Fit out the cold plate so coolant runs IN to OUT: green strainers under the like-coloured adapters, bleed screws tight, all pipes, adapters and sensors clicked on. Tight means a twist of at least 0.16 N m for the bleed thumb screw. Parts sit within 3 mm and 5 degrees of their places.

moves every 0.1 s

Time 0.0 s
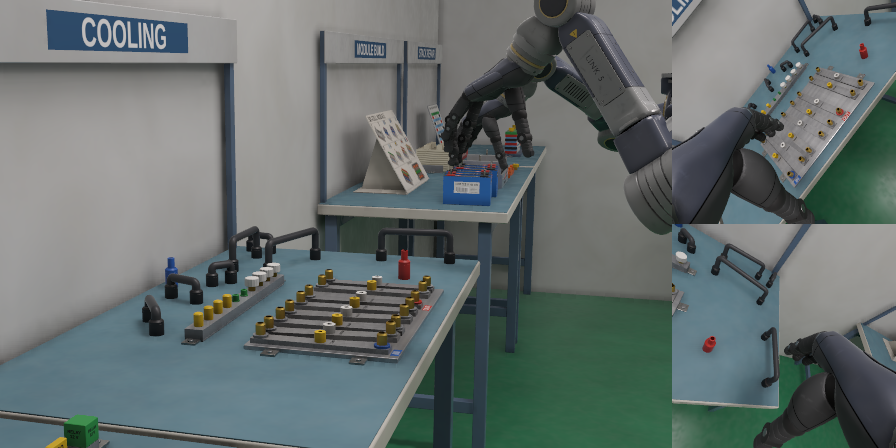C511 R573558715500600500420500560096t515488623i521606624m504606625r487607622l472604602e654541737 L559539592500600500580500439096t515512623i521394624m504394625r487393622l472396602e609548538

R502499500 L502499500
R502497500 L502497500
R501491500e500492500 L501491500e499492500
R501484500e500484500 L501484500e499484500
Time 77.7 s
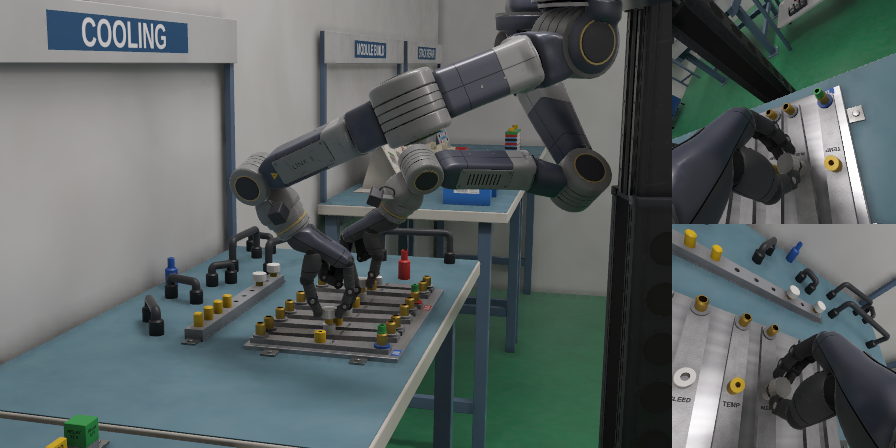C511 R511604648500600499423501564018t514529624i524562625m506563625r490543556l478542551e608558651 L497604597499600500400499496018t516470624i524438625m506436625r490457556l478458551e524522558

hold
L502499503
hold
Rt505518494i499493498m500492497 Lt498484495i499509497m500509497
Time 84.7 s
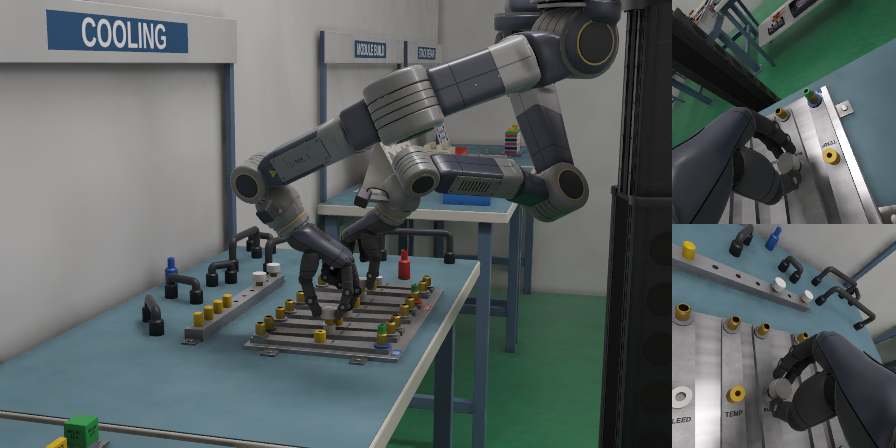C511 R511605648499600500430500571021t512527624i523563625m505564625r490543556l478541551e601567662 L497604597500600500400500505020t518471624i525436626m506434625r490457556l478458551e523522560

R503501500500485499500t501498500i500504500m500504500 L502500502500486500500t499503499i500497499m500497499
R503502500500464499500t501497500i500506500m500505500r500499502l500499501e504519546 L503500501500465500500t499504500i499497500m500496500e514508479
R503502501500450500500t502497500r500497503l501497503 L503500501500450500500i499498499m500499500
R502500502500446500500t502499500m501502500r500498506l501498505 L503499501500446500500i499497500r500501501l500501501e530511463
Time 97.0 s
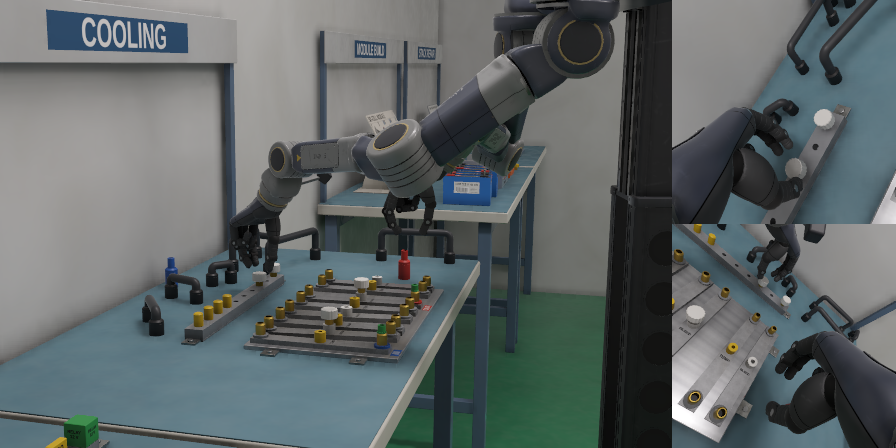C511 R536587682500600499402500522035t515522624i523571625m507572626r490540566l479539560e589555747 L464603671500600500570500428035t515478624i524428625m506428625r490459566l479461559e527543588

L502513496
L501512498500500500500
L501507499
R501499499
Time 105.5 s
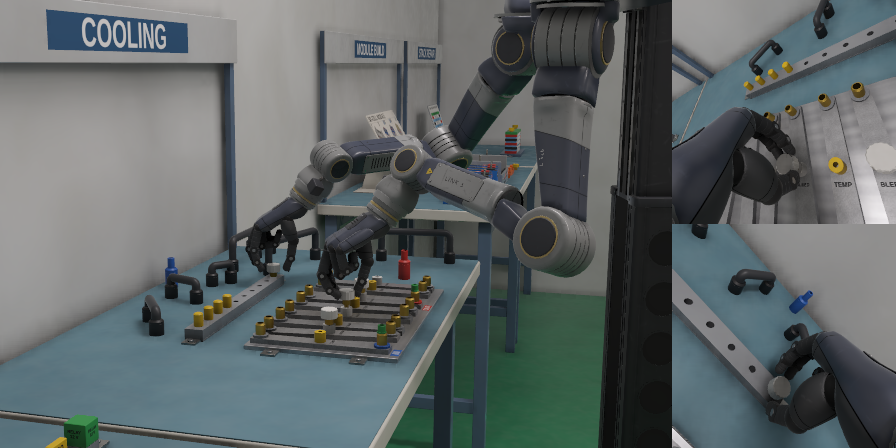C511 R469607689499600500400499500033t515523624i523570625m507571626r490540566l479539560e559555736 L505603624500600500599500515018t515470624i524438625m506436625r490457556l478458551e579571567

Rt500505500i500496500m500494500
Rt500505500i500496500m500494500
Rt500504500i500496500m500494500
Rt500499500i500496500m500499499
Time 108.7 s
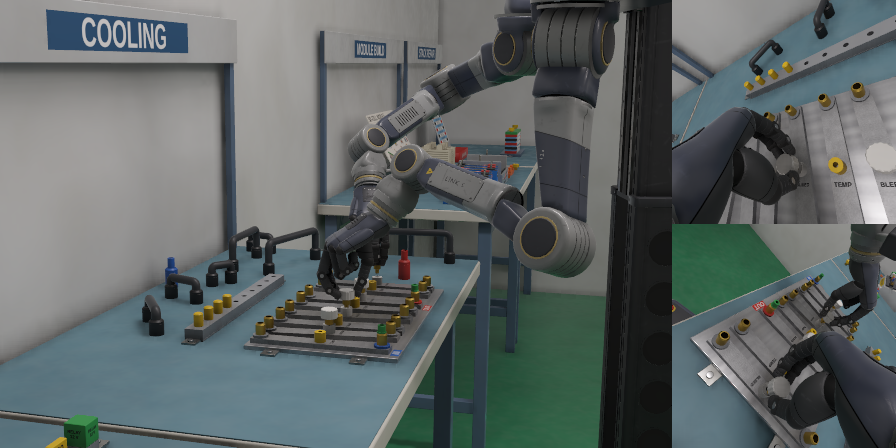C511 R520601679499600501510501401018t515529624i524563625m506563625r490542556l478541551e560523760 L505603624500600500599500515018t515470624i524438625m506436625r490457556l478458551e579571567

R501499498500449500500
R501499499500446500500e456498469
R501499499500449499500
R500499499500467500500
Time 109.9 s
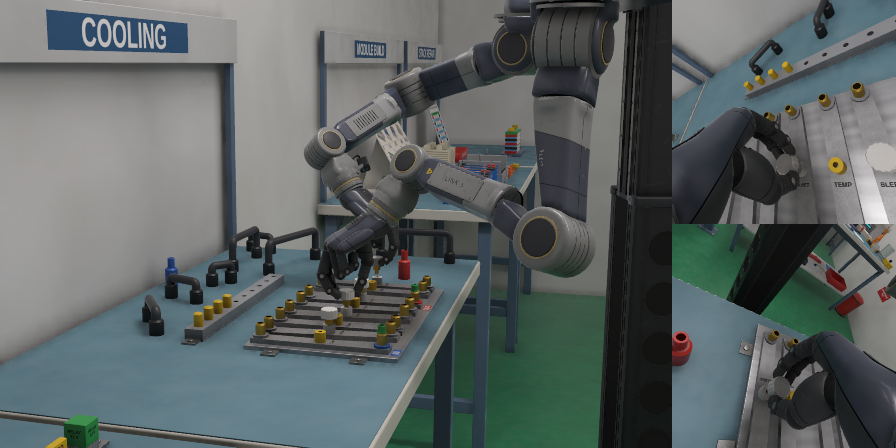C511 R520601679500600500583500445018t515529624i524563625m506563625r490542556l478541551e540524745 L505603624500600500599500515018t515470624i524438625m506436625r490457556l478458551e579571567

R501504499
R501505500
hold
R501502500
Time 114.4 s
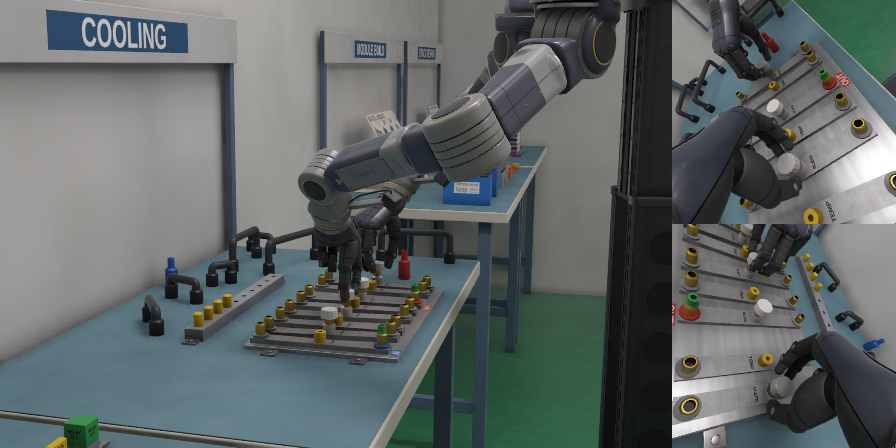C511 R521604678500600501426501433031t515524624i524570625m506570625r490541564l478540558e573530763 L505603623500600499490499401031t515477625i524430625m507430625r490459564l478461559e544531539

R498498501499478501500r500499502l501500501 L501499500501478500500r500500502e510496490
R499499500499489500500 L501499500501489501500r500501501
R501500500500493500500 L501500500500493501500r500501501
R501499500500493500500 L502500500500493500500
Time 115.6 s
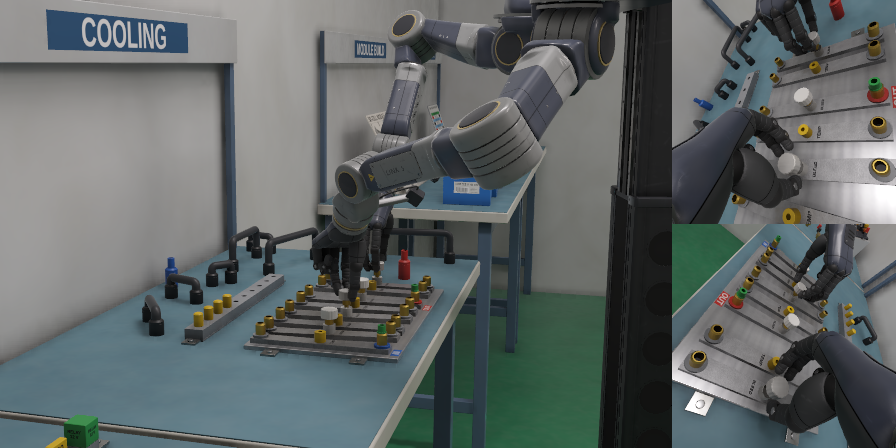C511 R520603678499600500463499407031t515524624i524570625m506570625r490540566l479540559e541492751 L505603623501600500535500406030t515476625i524430625m507430625r490460566l479461559e551533534

R501499499500493500500 L501500500500493500500
R503500500500492500500e496496496 L502499500499493501500
R503500501500490499500e497498497 L502499500499491501500
R502500501500479499500e492496491 L502500500500480500500
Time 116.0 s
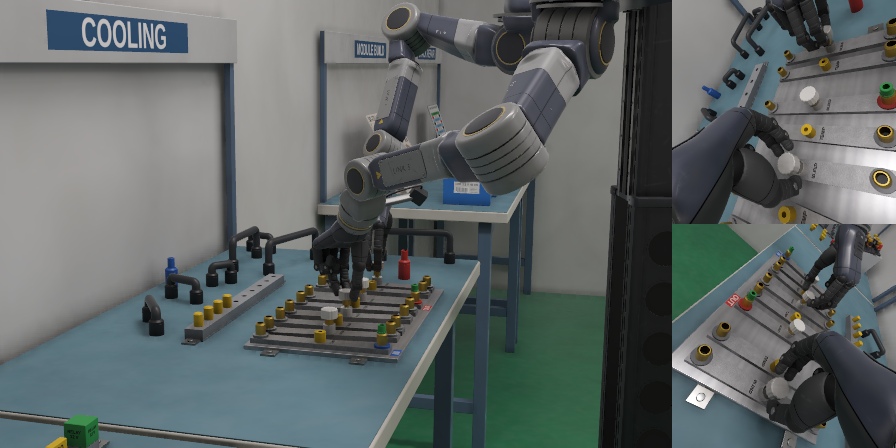C511 R520603678499600499475499403031t515524624i524570625m506570625r490540566l479540559e539490748 L505603623500600499546499411030t515476625i524430625m507430625r490460566l479461559e554535534

R501500501501468500500 L501500501500468500500
R501500500501461500500e482498478 L500500501500461500500
R500499499500454500500e485509483 L500499500500455501500
R501500500500450500500e488521488 L500499500499449501500
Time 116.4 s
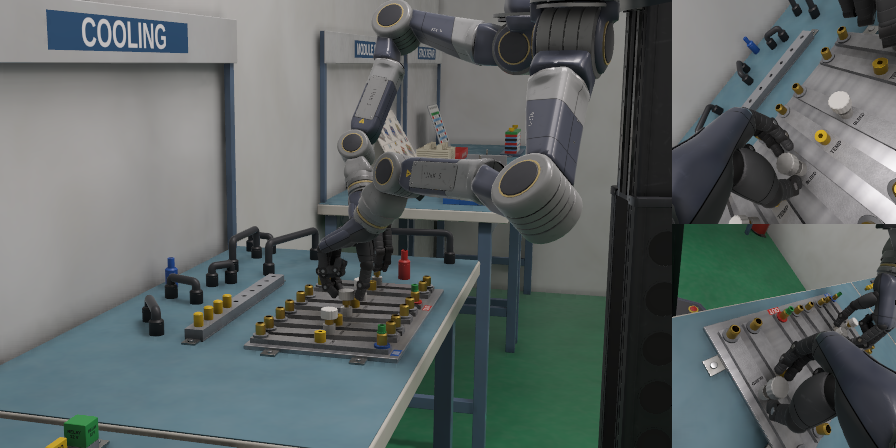C511 R520603678500600500532500405031t515524624i524570625m506570625r490540566l479540559e532490740 L505603623501600500586499450030t515476625i524430625m507430625r490460566l479461559e568554542

R502500501500447500500e489530489 L499499501499446501500e529551564
R501500502500451500500e489531488 L500499501499451501500
R500500502501472500500e493520490 L502500499499470500500
R501500500501491500500 L503501499
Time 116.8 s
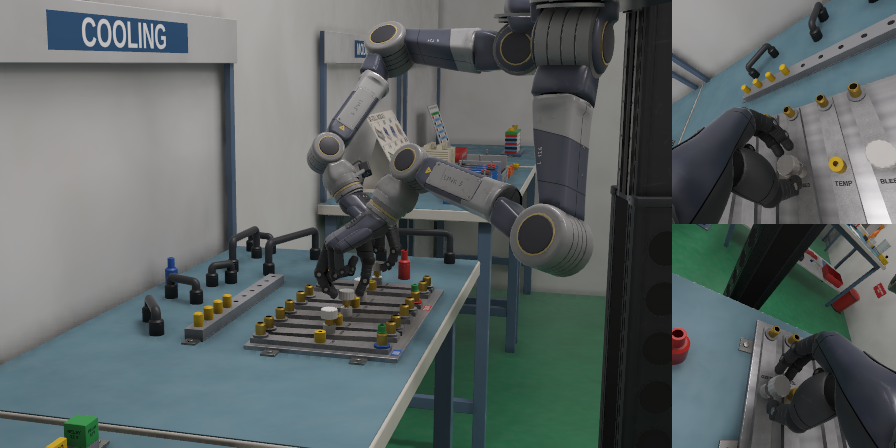C511 R520603679499600499583500444031t515524624i524570625m506570625r490540566l479540559e529501736 L505603624500600500599500513030t515476625i524430625m507430625r490460566l479461559e578570566

hold
hold
hold
hold
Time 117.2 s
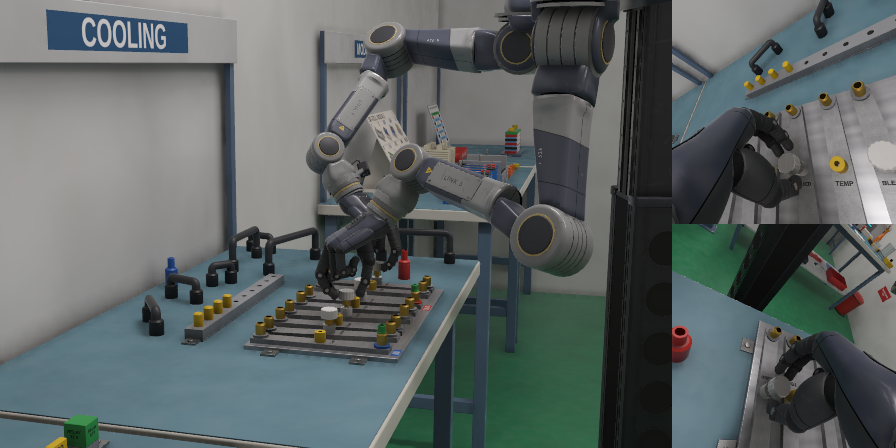C511 R520603678499600500583500445031t515524624i524570625m506570625r490540566l479540559e528501736 L505603623500600500599500514030t515476625i524430625m507430625r490460566l479461559e578570566

hold
L502500500
R501500500 L502500500
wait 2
Ri500501500m500499500 Lt500499500m500501500
Rt500505500i500497500m500495500 Lt500495500i500504500m500505500
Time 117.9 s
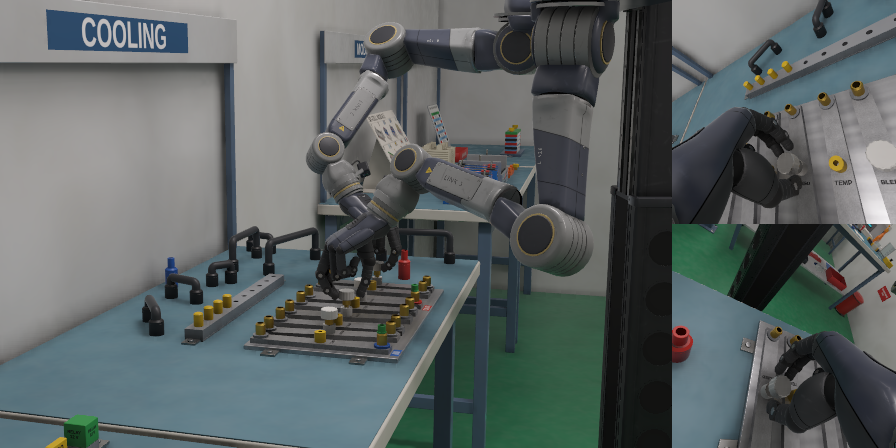C511 R520604679499600500583500445031t515524624i524570625m506570625r490540566l479540559e528501736 L505603624500600499599500514030t515476625i524430625m507430625r490460566l479461559e578570566

Lm500505500
Rm500495500 Lt499495500i500504500m500506500
R501499500t500504500i500497500m500500499 Lt499495500i500504500m500500499
Rt500504500i500497500 Lt499500500i500504500
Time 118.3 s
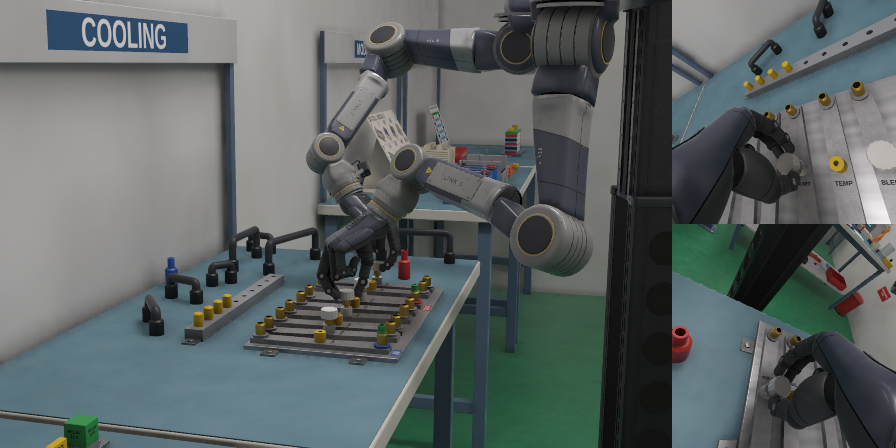C511 R520603679500600500583500445023t515529624i524566625m506567625r490540566l479540559e528501736 L505603624500600500599500514022t515471625i524435625m507433626r490460566l479461559e578570566

Rt500499500i500497501m500501500 Lt500498499i499500500m500503499
Rt500504499i500499500m500496499 Lt501489497i499504499m499509498r500500499l500500499
Rt501513496i499495498m500492498r500500497l500500498 Lt502481494i499508497m499512496r500500497l501500497
Rt502518494i499493497m500491497
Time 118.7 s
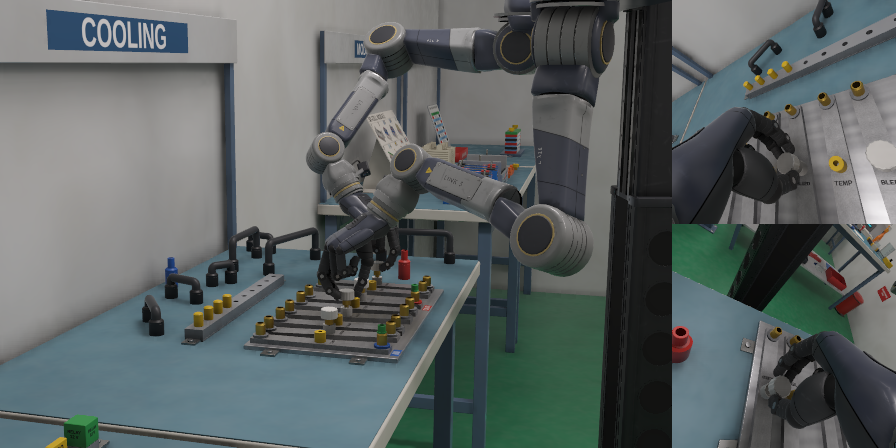C511 R520604679500600500583500445020t515531624i524565625m506566625r490540565l479540558e528501736 L505603624500600499599500514019t515469624i524436625m506434626r490460564l479461557e578570566

Ri499492498r500500497l501500497 Lt501482494i499508497r500500497l501499497
R502500500500514500500t501517495i499492498m499490497r500500497e511508516 L500499500500514500500t501482494m500511496r500500497
R502500500500537500500l501500498 L501499500500537500500t501481494i498508498l500500498
R502499500500550500500t502518494r500500497l500500498e531501538 L502499500500550500500t502479493i498508498m500511496r500500497l500500498
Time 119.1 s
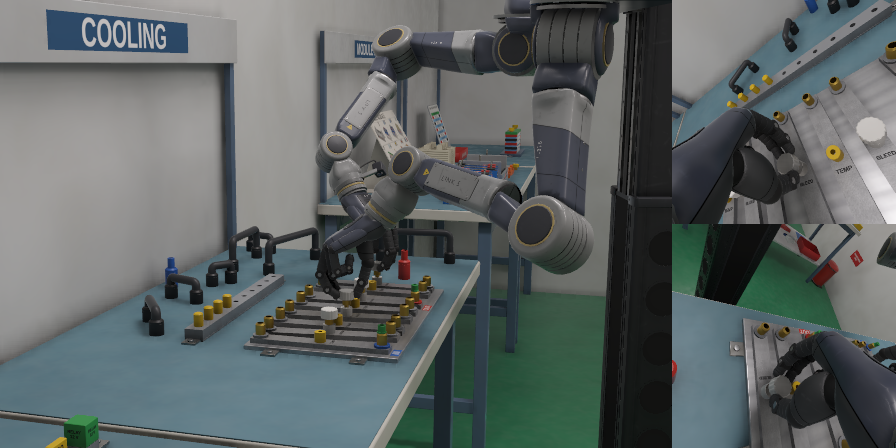C511 R520604679500600500558501419019t514531624i524565625m506566625r491540561l479540555e533502743 L505603624500600499598500479019t515470624i524436625m506435625r491460561l479460555e575567557

R501500500499553500500t503521493i498491497m500490496r500500497l500500498 L502500500501553499500t502476491i498509497m500512495l500500498
R501500499499549500500t504524492i498489497m500488495l500500498 L502500500501550499500t502475491i499511497m499513495r500499497l500499498
R501499499500542500500t503524491m500487495r500501497l500501498 L502500500501543500500l500499498e458442466
R500499499500538500500l500501498 L502500500501538500500
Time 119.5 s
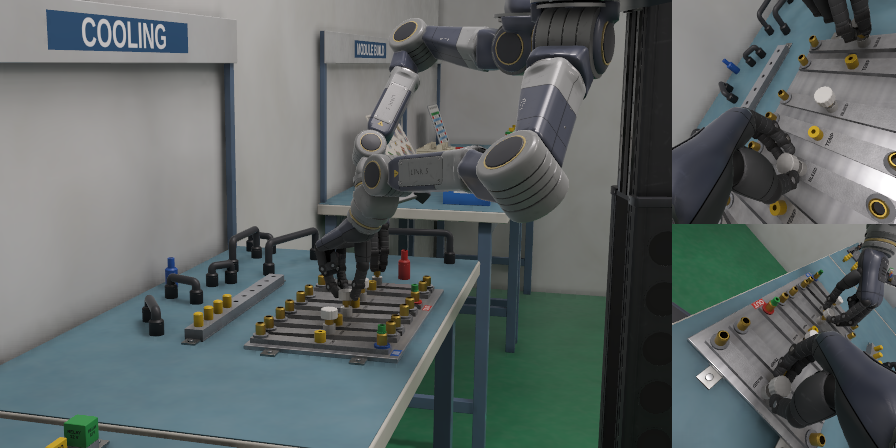C511 R520604679500600500500500400018t514531624i524564625m506565625r491540558l479540553e543498753 L505603623500600499566499425018t515469624i524437625m505435625r491459558l479459552e560543536

R500499499499534501500r499501498 L501499500501534499500r499499499l500499499e463455492
R500499499499529501500 L500499500501528499500
R499499499500525501500r499501499l500501499e491490491 L501499501501525500500
R499499499500524501500 L501499501500524500500r500499499
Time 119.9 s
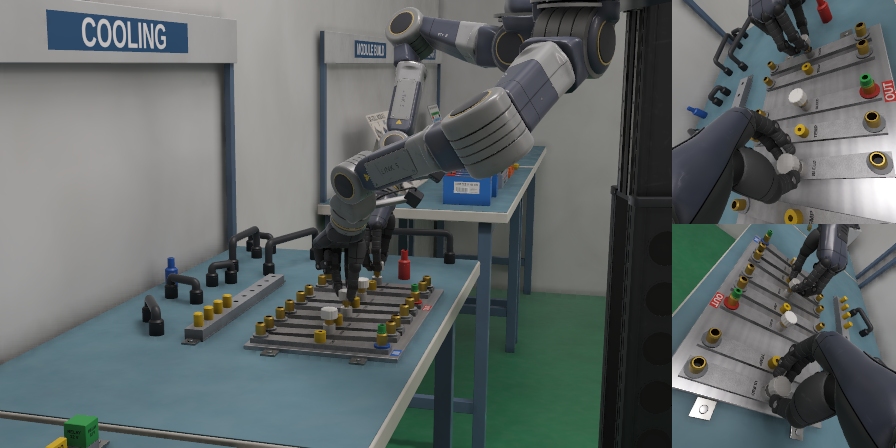C511 R520604678500600499455499411018t514531624i524564625m506565625r490541557l479541551e541493751 L505603623500600499527499404018t516470624i524438625m505436625r490458557l478458551e548530534

R499499499500526501500e498507498 L501499501500526500500
R498499499500535501500t504525491r500502499e502519504 L501500500500536499500
R498499499500544501500e511541511 L501499501501545499500
R498500499500550500500 L501499501501551499500
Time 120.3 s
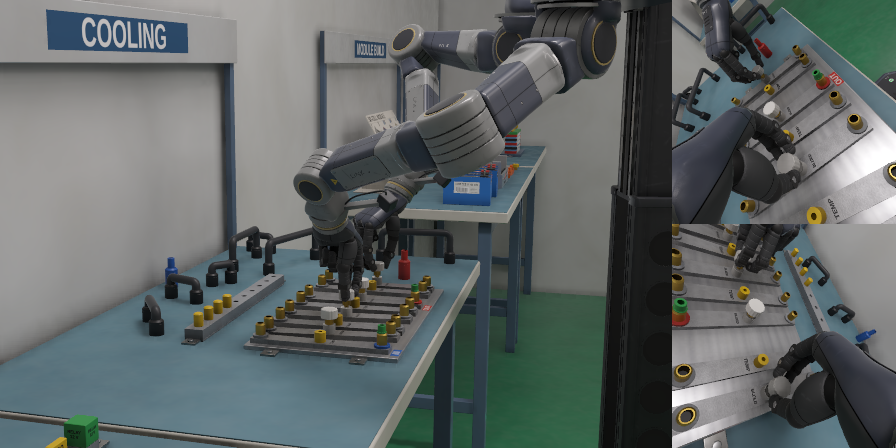C511 R520604678500600499411499454018t515530624i524563625m506564625r490543556l478542551e543502753 L505603623500600499466499406018t517469624i524437625m505436625r490458556l478458551e541530541

R498500500500553500500 L501499501500554499500t499475490r500499499e464496540
R498500500500554500500 L501499501500556499500
R498500500500555501500 L501499502500556499500e466489549
R498500500501556501500e504567464 L502499502500555499500
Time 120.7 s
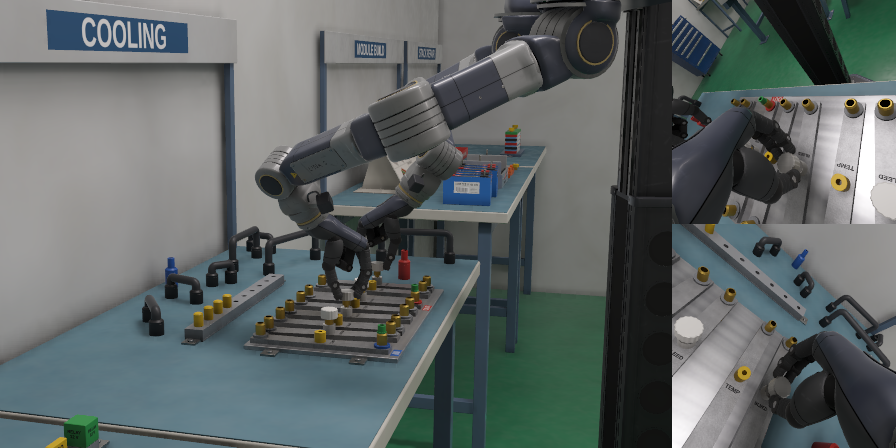C511 R520604678500600499406500534018t515530624i524563625m506564625r490543556l478542551e546530747 L504603623500600500408500462018t517469624i524437625m505436625r490457556l478458551e526527559

R498500501501554500500e502555459 L502499502500554499500
R499500501501536500500 L502499502500537499500
R500500501501515501500 L503499502499515500500
Lt497476491i497511496m501512495
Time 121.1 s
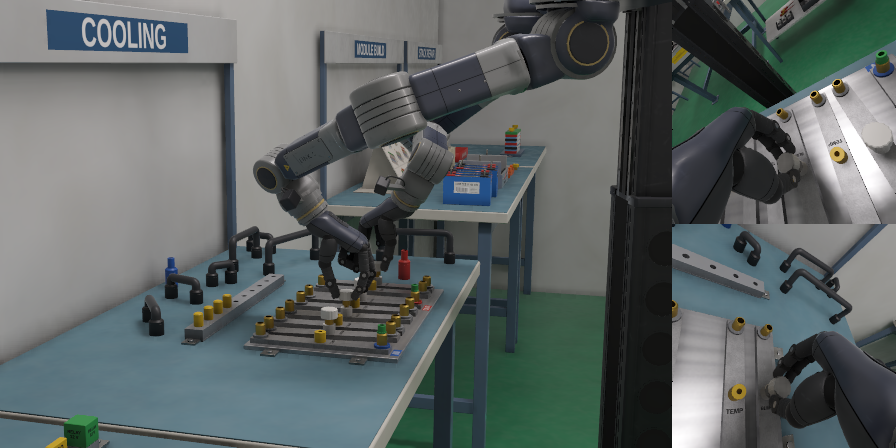C511 R520604678500600500429500570018t515530624i524563625m506564625r490543556l478542551e547546736 L504603623500600500400500504018t517469624i525437625m505436625r490457556l478458551e520524572

hold
Rt503522492i499492497m499490496 Lt497479493i498510497m500510496
Rt501509497i499497499m500496498 Lt499491498i500504499m499505499
R499500501500499500500t500499500i500501500m500501500 Lt501500500i501500500m499500500
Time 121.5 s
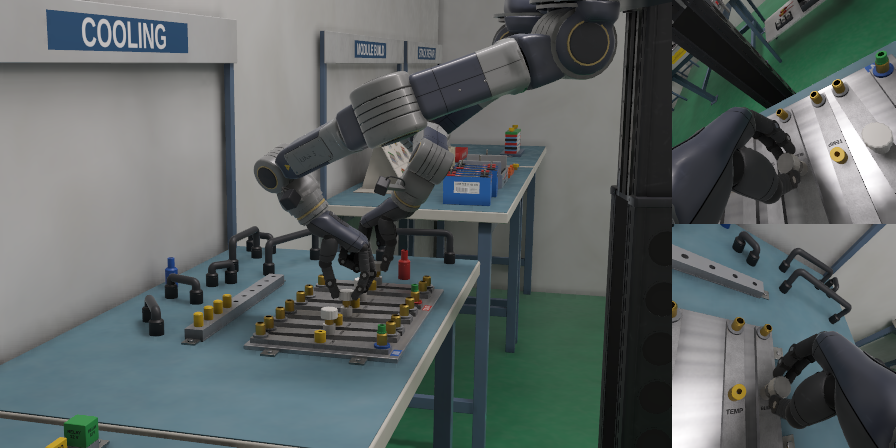C511 R520604678500600500429500570020t515530624i524564625m506565625r490543556l478542551e547546735 L504603623500600500400500504019t516470625i525436625m505435626r490457556l478458551e519524572

Rt500498500i500502500m500502500 Lt501501500i500498500m500498500
R500500501499497500500t500497500i500503500m500503500 L502499501500497500500t500502500i500497500m500497500
R500500501499480500500t500497500i500504500m500504500e496479516 L503500500500480500500t499503500i500496500m500496500
R500499500500459501500t500496500r500498504l500499503 L503500499499459500500t498505500i499496500r500502504l500502502e515509468
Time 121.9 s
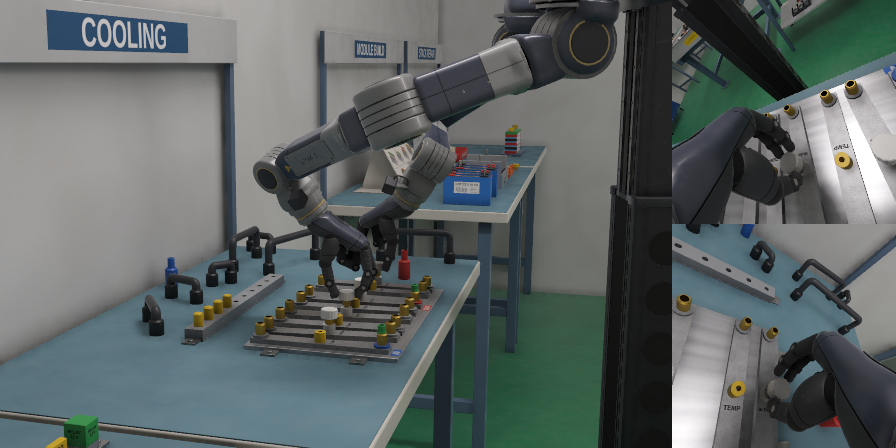C511 R519604678500600499416500553028t515525624i524568625m506569625r490543556l478542551e546542739 L505603624500600500401500483027t517474625i525432625m505431626r490457556l478458551e521525570

R501499500501448501500t500497500i500502500 L502500498499448500500t498505499l500501503
R502500499501445500500i500501500r500498507l501498506e495435532 L502500499500446500500t498503500r500502507l501502506e528511454
R502500499500445499500t500501500l500499504 L502500499501446500500t499500500m501500500
R503499500500445499500t500501500i500501500r500500504l500500503e507442522 L502499499500446500500m501500499r500500504l500500503e536508457
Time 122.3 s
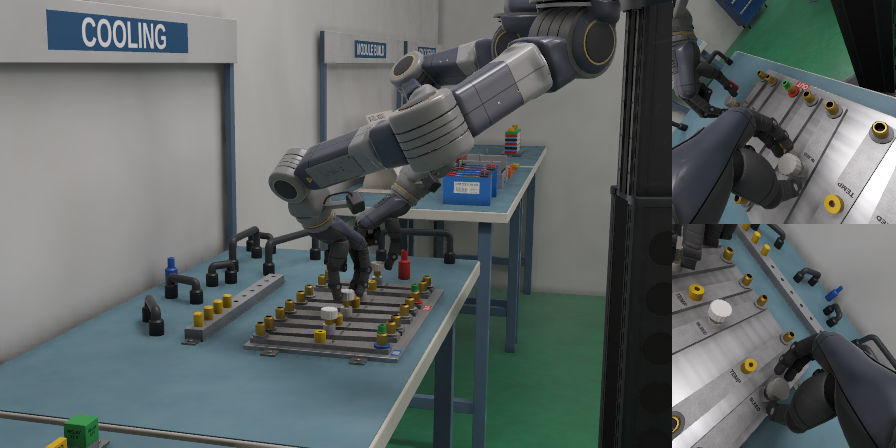C511 R519604678500600500403500475031t515523624i524569625m506570625r490541563l478540557e544516752 L505604623500600499445499416032t515477625i524430625m506430626r490460563l479461557e533530550

R503499500500446500500r500500502l500500502 L502499500500447501500r500500502l500500502
R502499500499448500500r500500502 L501500500500449501500r500500502l500500502e530498469
R501499500499453500500r500500502 L501500500500453500500r500500502
R501499501500458500500l501500501 L501500500500459500500e520500485
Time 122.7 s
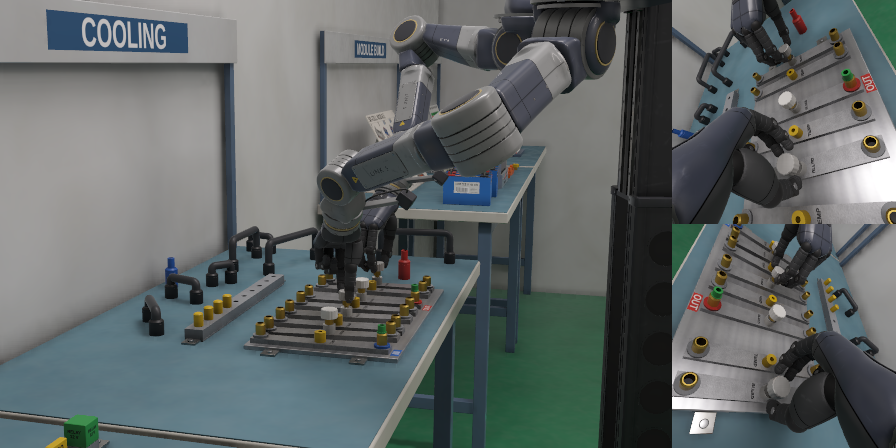C511 R520604678499600500445499416031t515524624i524570625m506570625r490541565l478540558e544497753 L505604623501600498516498401031t515476625i524430625m506430625r490460566l478461559e545529536

R501499500500462500500 L502499501501463500500e529522492
R501499500500462500500 L502499501501463500500e537539500
R501499500500461500500 L501499501500461501500
R501499500500460499500l500499501e486502486 L500500500499459501500
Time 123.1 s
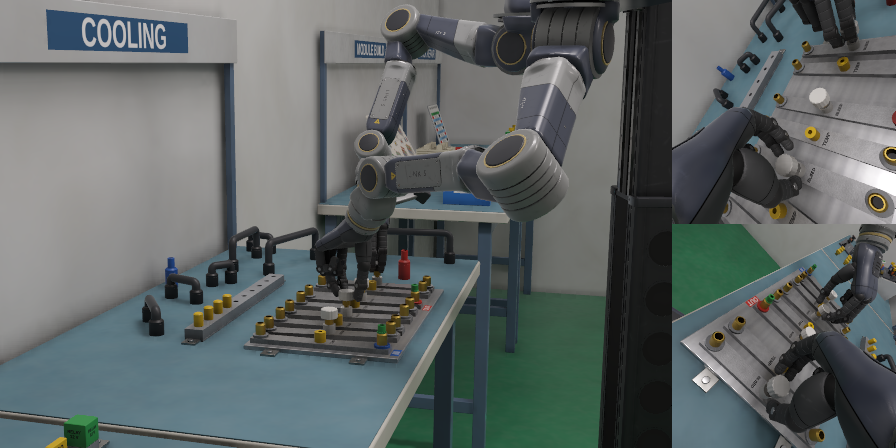C511 R520604679499600500501500400031t515524624i524570625m506570625r490541566l479540559e538491748 L506603624501600500567500426031t515476625i524430625m506430625r490459566l478461559e560543536

R501499499500456499500e488514489 L499501500499455501500
R501500499500451500500e489526490 L499500500499450500500
R501500501501448500500e485527485 L499499500499447500500
R502500502501448499500e480521474 L499499499499447501500e525541570
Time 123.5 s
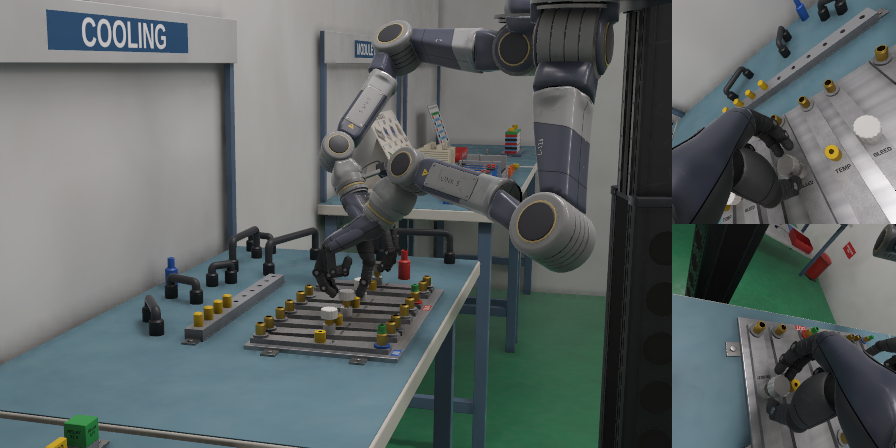C511 R520604679499600500569501428031t515524624i524570625m506570625r490541566l479539560e533500742 L504603624500600501600500491031t515476625i524430625m506430625r490459566l478461559e575565554

R502500501501465499500 L502501499498463500500
R502499499500486500500 L504503498498485499500
hold
R501499499
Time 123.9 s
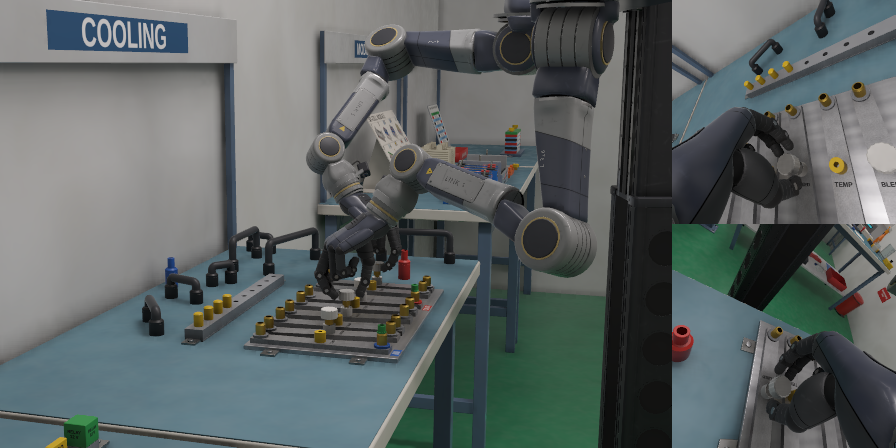C511 R520604679499600499584500445031t515524624i524570625m506570625r490541566l479539560e529502737 L505603624500600500599500515031t515476625i524430625m506430625r490459566l478461559e580572568

L502500500
Rt500503500i500498500m500497500 Lt500497500i500503500m500502500
Rt500505500i500496500m500495500 Lt500494500i500505500m500504500
Rt500505500m500495500 Li500505500m500504500
